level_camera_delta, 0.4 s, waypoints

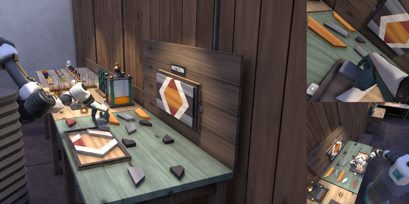R -287 557 1583, 2 100 1, 92 -3 39, 28, tips 16 17 124, 16 75 126, 7 45 63, -10 43 56, -22 42 51. Base. Camera 622, 0 27 96, 100 1 0

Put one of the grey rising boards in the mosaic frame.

R496504502498499499485t502523495i502477495m500499501r500500500l500500500 B499501500
